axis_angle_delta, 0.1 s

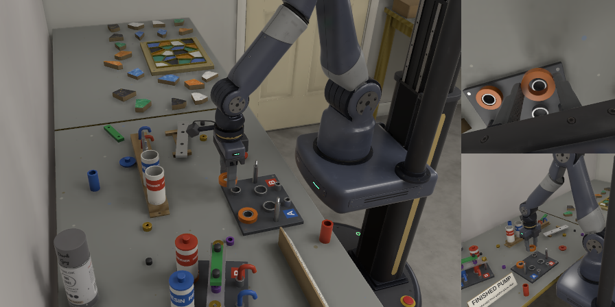R 409 56 63, 0 0 -100, 0 -100 0, 45. Base. Camera 702 975 808, -25 -78 -57, -96 30 2

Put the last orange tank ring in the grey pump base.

position: -1.8 0.4 -1.8; rotation: 0.82 0.56 0.07 0.2; gripper: 3.8
base: 0.0 0.0 0.0
